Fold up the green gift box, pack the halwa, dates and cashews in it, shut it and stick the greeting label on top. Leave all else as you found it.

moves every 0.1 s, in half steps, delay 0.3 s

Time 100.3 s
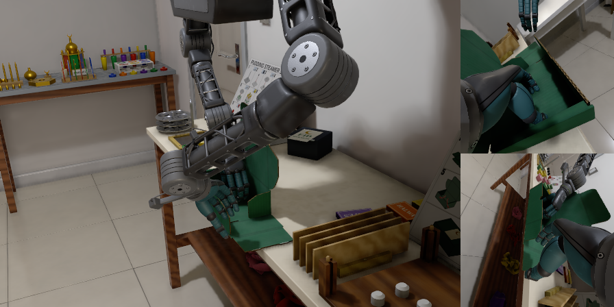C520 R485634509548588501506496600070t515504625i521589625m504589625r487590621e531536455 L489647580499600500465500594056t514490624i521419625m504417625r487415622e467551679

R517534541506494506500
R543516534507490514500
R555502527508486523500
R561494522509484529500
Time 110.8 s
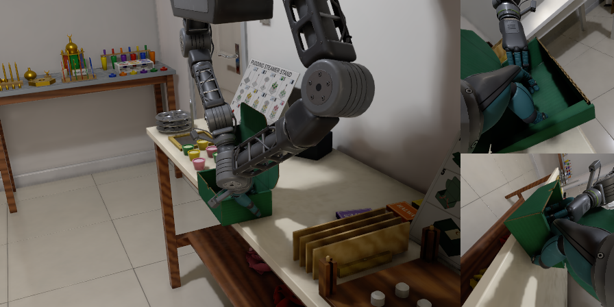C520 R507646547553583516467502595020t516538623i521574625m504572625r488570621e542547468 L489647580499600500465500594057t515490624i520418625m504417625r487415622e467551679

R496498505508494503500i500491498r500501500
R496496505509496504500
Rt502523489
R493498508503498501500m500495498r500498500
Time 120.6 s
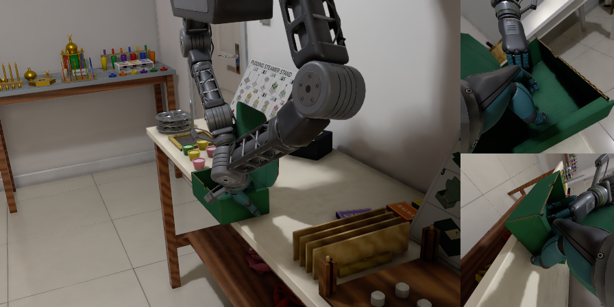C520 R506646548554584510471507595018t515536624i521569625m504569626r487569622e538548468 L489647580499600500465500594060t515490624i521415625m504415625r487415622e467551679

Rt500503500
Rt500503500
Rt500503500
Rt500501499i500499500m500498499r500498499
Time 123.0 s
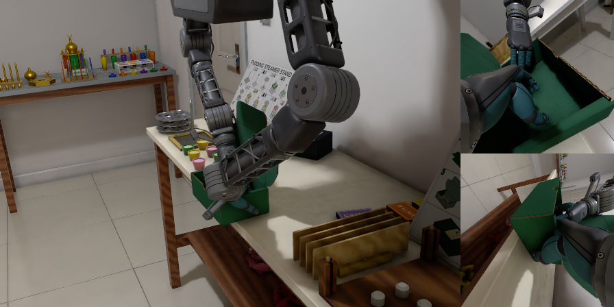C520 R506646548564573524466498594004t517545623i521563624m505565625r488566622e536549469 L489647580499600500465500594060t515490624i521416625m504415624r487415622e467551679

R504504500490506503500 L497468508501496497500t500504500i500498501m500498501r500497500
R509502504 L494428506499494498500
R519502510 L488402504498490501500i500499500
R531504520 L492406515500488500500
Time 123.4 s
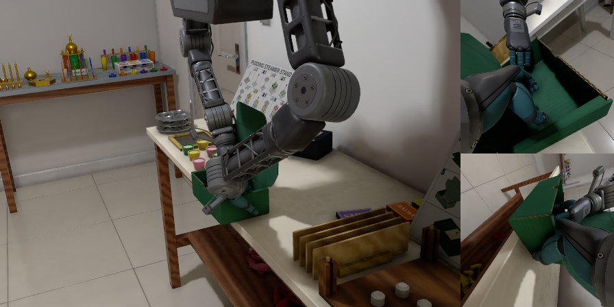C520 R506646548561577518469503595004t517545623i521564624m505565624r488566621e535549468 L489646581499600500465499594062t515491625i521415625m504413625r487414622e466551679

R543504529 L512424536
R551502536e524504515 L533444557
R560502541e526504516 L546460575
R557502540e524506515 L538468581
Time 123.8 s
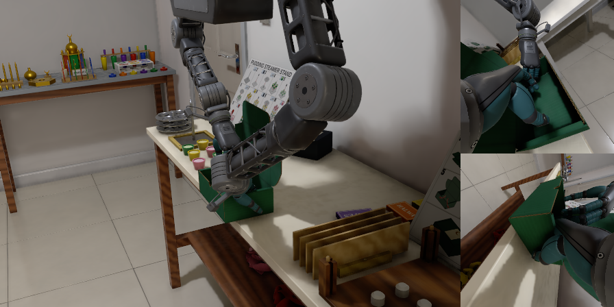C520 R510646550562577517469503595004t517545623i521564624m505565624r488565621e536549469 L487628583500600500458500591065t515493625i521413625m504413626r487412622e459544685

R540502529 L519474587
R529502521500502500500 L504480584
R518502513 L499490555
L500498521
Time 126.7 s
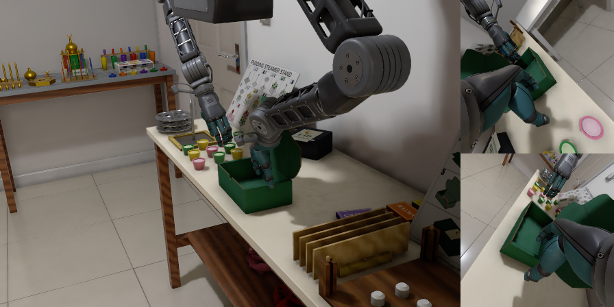C520 R514626557516599504481499598076t515501625i521592626m504592625r488593622e553536462 L481619625516597516465490593065t515493625i521413625m504413626r487412622e447508704

R502498483501538502500
R504498482502538504500
R504498482502538504500
R504498482501538502500
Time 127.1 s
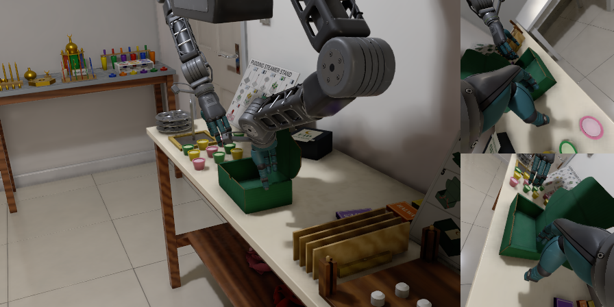C520 R514625554514599500509498600076t515501625i521592626m504592625r488593622e546536458 L481619625516597516465490593065t515493625i521413625m504413626r487412622e447508704

R503498480501538502500
R503498485501530502500
R503500492500516500500
hold
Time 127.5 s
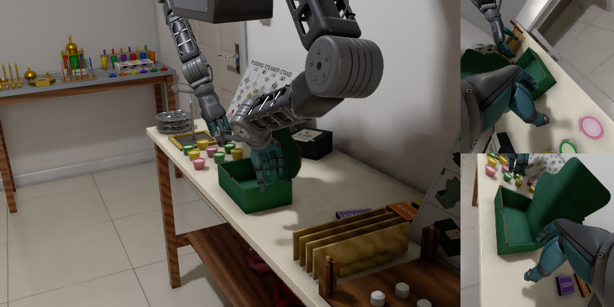C520 R515625550511599498536498593076t515501625i521592626m504592625r488593622e541535456 L481619625516597516465490593065t515493625i521413625m504413626r487412622e447508704

R500500500
hold
hold
hold
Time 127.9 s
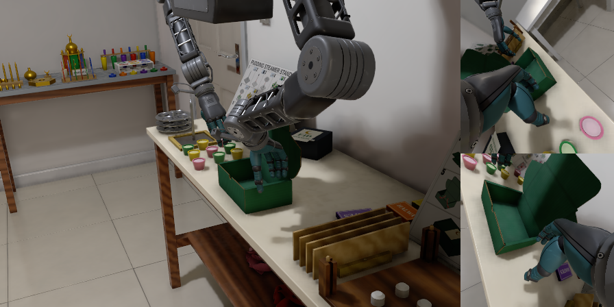C520 R515624548510599497548498587076t515501625i521592626m504592625r488593622e538535456 L481619625516597516465490593065t515493625i521413625m504413626r487412622e447508704

L501502497
hold
hold
hold
R503500492501516502500
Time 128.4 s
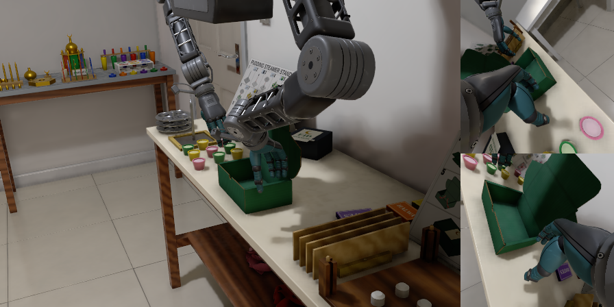C520 R515624548510599497548498588076t515501625i521592626m504592625r488593622e538535456 L481619625516597516465490593065t515493625i521413625m504413626r487412622e447508704

R505498484502532504500
R503498480502538504500 L499500498
R505498479502538504500
R506500481501538502500
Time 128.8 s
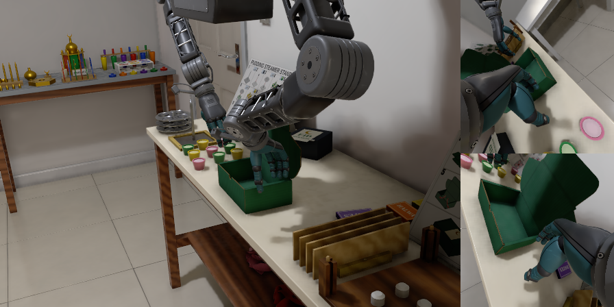C520 R516624547509599496554498584076t515501625i521592626m504592625r488593622e537535455 L481619625516597516465490593065t515493625i521413625m504413626r487412622e447509704

R506500481501540502500e484506504
R505498484502540504500
R508498485502538504500
R524496481500536504500
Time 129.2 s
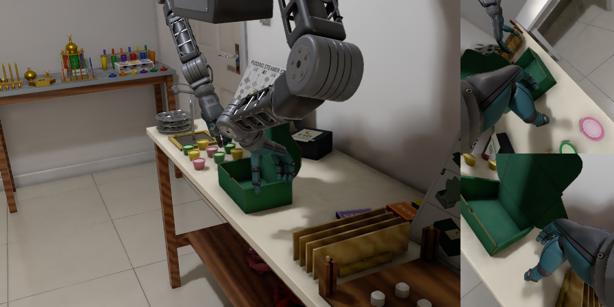C520 R516624542506600495575498566076t515501625i521592626m504592625r488593622e533535455 L481619625516597516465490593065t515493625i521413625m504413626r487412622e447509704

R546496480498534505500
R579494488497528504500
R600496501497522504500
R611496514496514509500
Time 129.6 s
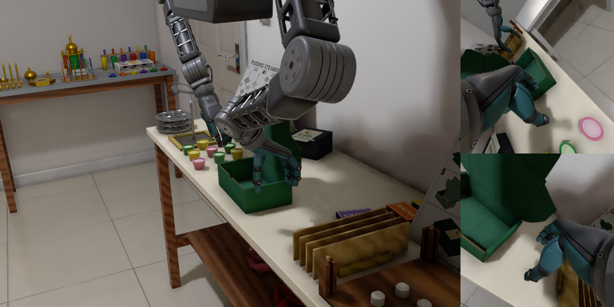C520 R518624539502600495589500546076t515501625i521592626m504592625r488593622e530536455 L480619625516597516465490593065t515493625i521413625m504413626r487412622e447509704

R613498522494508514500e555500510
R612498529492504515500e559506517
R612500532492502515500
R609500531493500517500
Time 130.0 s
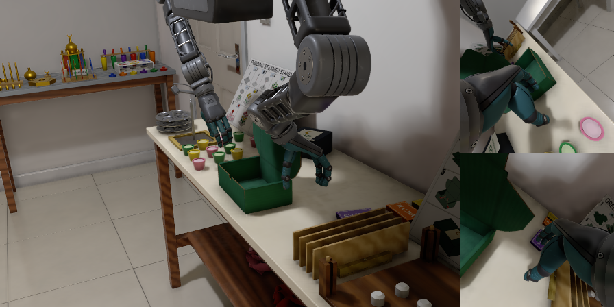C520 R540623539495600493595507530076t515501625i521592626m504592625r488593622e536534454 L481619625516597516465490593065t515493625i521413625m504413626r487412622e447509704

R609500526495500516500
R609500515498502513500
R610502503
R610506485501502502500
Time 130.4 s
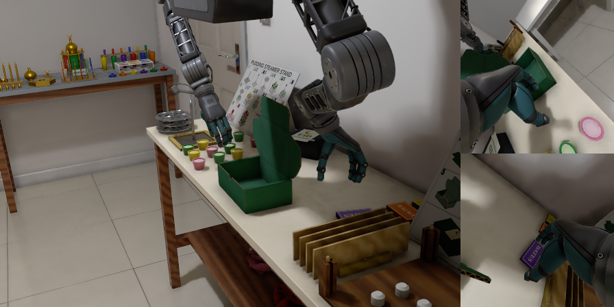C520 R560623545485598488594518528076t515501625i521592626m504592625r488593622e548536459 L481619625516597517465490593065t515493625i521413625m504413626r487412622e447509704

R606510474504504498500e535478497
R597520474506504494500
R585532482506502490500
R556552495507500483500
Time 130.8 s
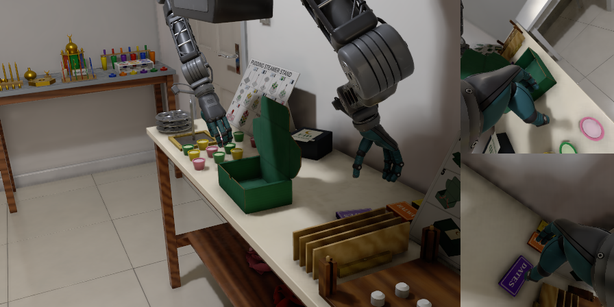C520 R582623546479597487593524527076t515501625i521592626m504592625r488593622e556535461 L481619625516597516465490593065t515493625i521413625m504413626r487412622e447509704

R530564502508500480500
R505548502504500486500
R500520500 L500500500
hold
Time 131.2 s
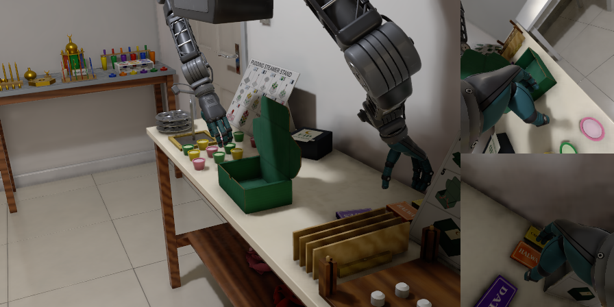C520 R601631543487599493595514526076t515501625i521592626m504592625r488593622e559535463 L481619625516597516465490593065t515493625i521413625m504413626r487412622e447509704

R500500500
R500502500501500497500
R500522500503500489500
R501542497506498481500
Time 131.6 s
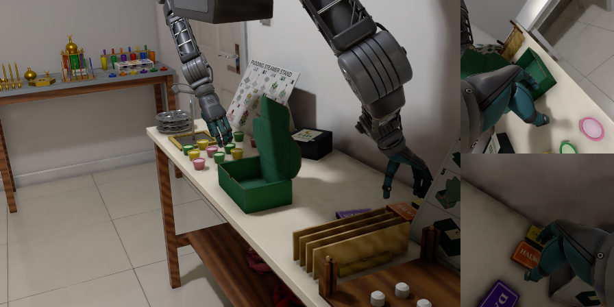C520 R601636543491599494596510526076t515501625i521592626m504592625r488593622e557538465 L481619625516597516465490593065t515493625i521413625m504413626r487412622e447509704

R497544499505498484500
R497532499
R498522501
R496516497
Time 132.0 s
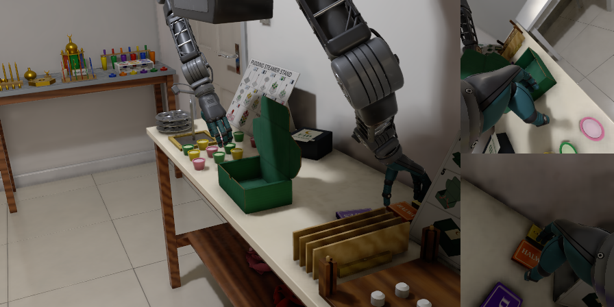C520 R602641542500600496596501527076t515501625i521592626m504592625r488593622e554541466 L481619625516597516465490593065t515493625i521413625m504413626r487412622e447509704

R492512497
R489508497
R485506497
R484506495
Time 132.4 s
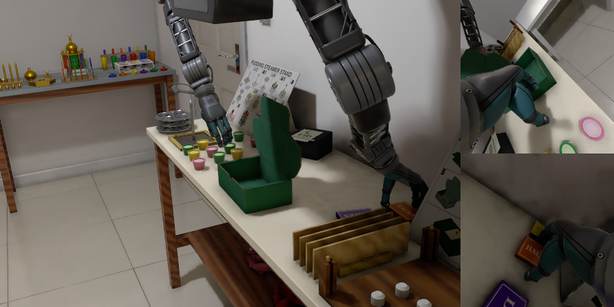C520 R601646542501600497596499527076t515501625i521592626m504592625r488593622e551543468 L481619625516597516465490593065t515493625i521413625m504413626r487412622e447509704

R489504497
hold
hold
R508500503500498500500t500503500i500496500m500495500r500496500e511498503
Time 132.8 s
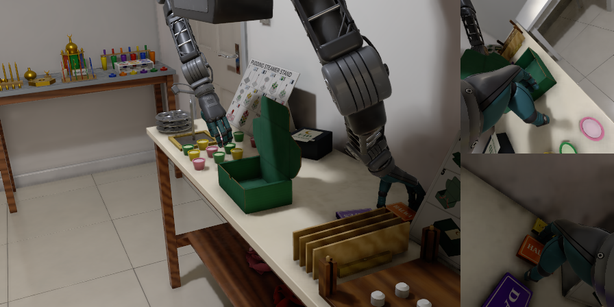C520 R599647542501600497596499527076t515501625i521592626m504593625r488593622e550544467 L481619625516597516465490593065t515493625i521413625m504413626r487412622e447509704

R514502504
R514502504500498500500t500503500i500496500m500495500
R504502503500498500500t500503500i500496500m500495500r500496500
Rt500503500i500496500m500495500r500496500
Rt500503500i500496500m500495500r500496500
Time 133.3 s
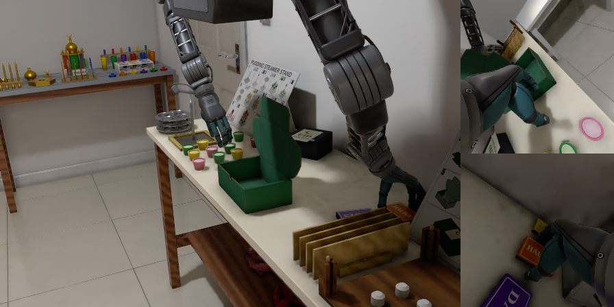C520 R600647542502600497596499528071t515503625i521589626m504589625r488590622e551544468 L481619625516597516465490593065t515493625i521413625m504413626r487412622e447509704

Rt500503500i500496500m500495500r500496500
Rt500503500i500496500m500495500r500495500
Rt500504500i500495500m499495500
Ri500495500m499495500r500495500
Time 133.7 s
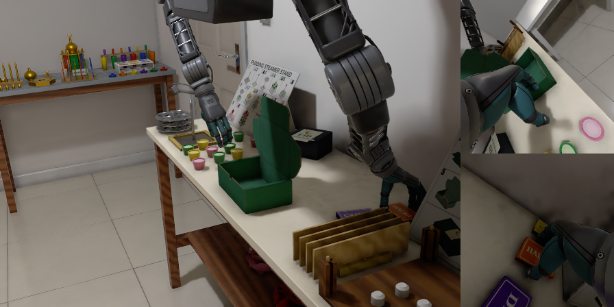C520 R600648542502600497596499529063t515506625i521585626m504584625r488586622e551544468 L481619625516597516465490593065t515493625i521413625m504413626r487412622e447509704

Rt500499500i500495500m499500500r500495500
Ri500499500m500499500r500494500
Rt500505500i500498500r500495500
Rt500511499i500497499m501497499r500499499
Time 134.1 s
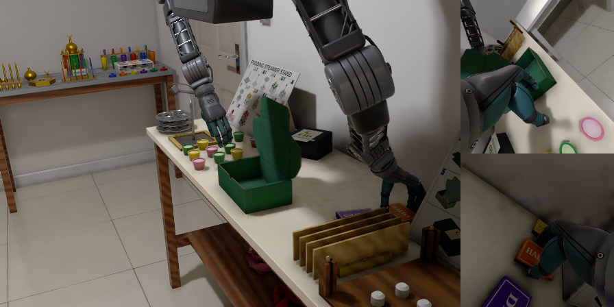C520 R600648542502600497596499529056t515509625i521580626m504579626r488581622e551544468 L481619625516597516465490593065t515493625i521413625m504413626r487412622e447509704

Rt500514499i500494499m500496499r500497499
Rt500512499
Rt500512499i500492499m500495499r500497500
hold
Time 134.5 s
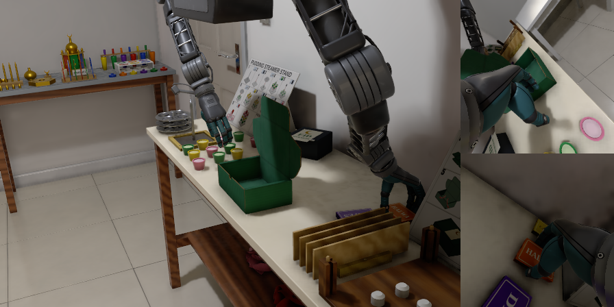C520 R600648542502600497596499529055t516508625i521578626m504578626r488577622e551544468 L481619625516597516465490593065t515493625i521413625m504413626r487412622e447509704

Rt499512499
R500496500
R500482500499500503500
R502462499497498508500
R502440499496498514500
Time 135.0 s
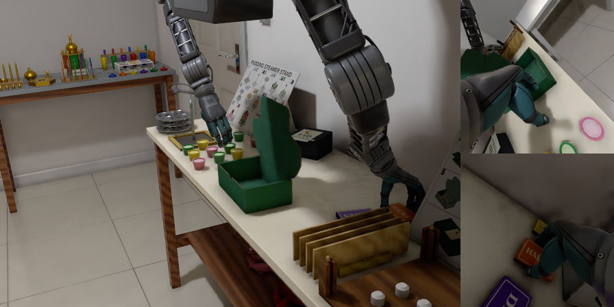C520 R600648542502600497596499529053t516509624i521577625m504577625r487577622e551544468 L481619625516597516465490593065t515493625i521413625m504413626r487412622e447509704

R498424496494500519500
R486412496492500524500
R473412496490500528500
R444438509491500521500e519472488
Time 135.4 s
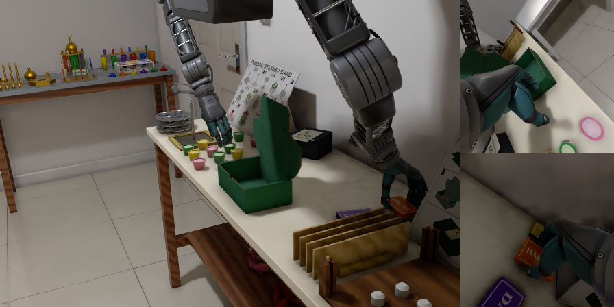C520 R600641542497600495595504530053t516509624i521577625m504577625r487577622e554540465 L481619625516597516465490593065t515493625i521413625m504413626r487412622e447509704

R416470526493498513500
R398490538496498505500
R396496539
R396498521498498496500
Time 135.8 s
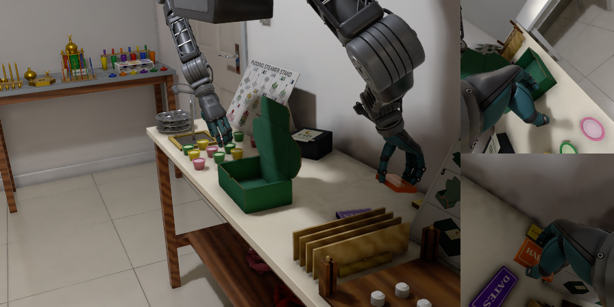C520 R596625541482598490594520529053t516509624i521577625m504577625r487577622e559531460 L481619625516597516465490593065t515493625i521413625m504413626r487412622e447509704

R392498501500498491500
R389500482504498486500
R390500472506498486500e455490474
R393500468508498485500e456488476
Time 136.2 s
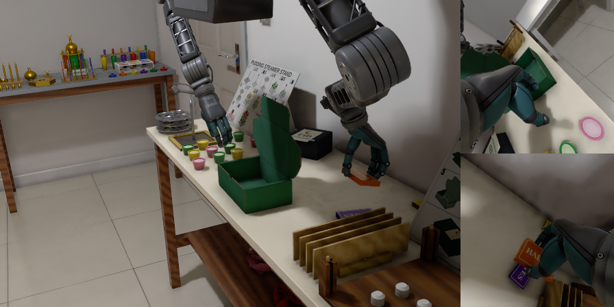C520 R573623548480597487593523529053t516509624i521577625m504577625r487577622e554536462 L481619625516597517465490593065t515493625i521413625m504413626r487412622e447509704

R394500470508498485500e453492480
R388500473506496486500e449496484
R390502476505492488500e451500492
R391504487504486491500e453504497
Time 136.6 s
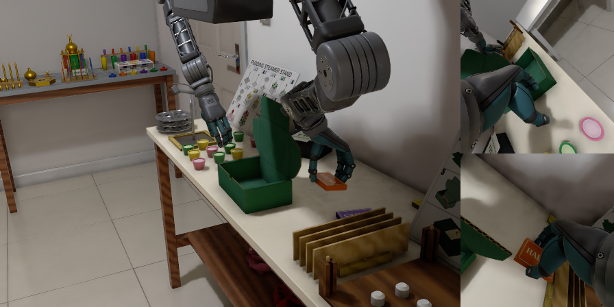C520 R553623544489599489594514531053t516509624i521577625m504577625r487577622e544535457 L481619625516597516465490593065t515493625i521413625m504413626r487412622e447509704

R394506501503482494500e456514507
R416504538503486496500
R442504574
R464502598502500499500
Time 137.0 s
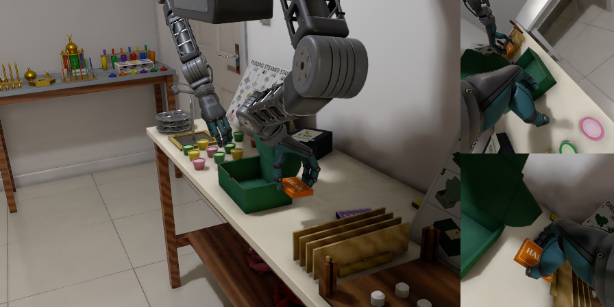C520 R528623539500600494593503537053t516509624i521577625m504577625r487577622e534535454 L481619625516597516465490593065t515493625i521413625m504413626r487412622e447509704

R469502604500504500500
R475500606500506500500e453560582
R476500608e456556589
R476500608502506499500e457548590
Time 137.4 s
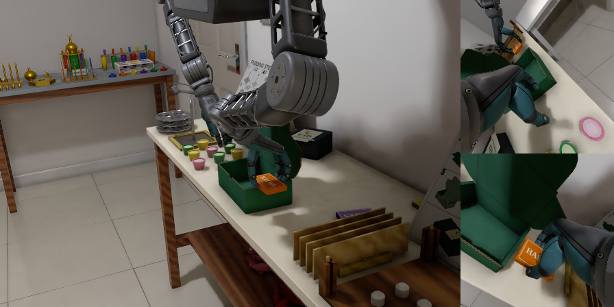C520 R515624549502600496590500543053t516509624i521577625m504577625r487577622e523544463 L481619625516597517465490593065t515493625i521413625m504413626r487412622e447509704

R477504602502506499500
R482520582503506501500
R490542553501506502500
R494562523
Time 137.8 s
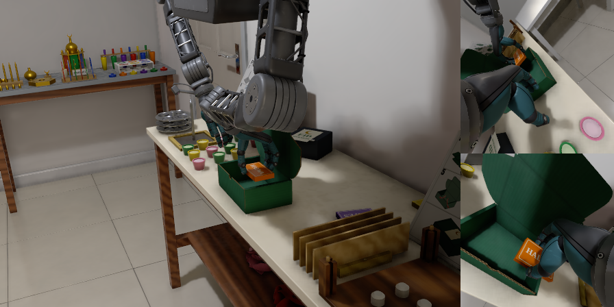C520 R509624573502600496592499539053t516509624i521577625m504577625r487577622e513556480 L481619625516597517465490593065t515493625i521413625m504413626r487412622e447509704

R499572507
R503570501502500499500
R502562499e508508520
R499546498e508506519
